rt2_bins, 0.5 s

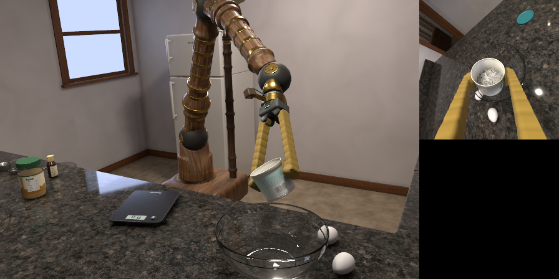R 750 757 190, 71 28 -64, -10 -87 -49, 85. Camera 1533 1099 536, -80 -53 -28, -54 84 -6

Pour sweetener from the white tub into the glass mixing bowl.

0 167 192 126 169 148 87 122
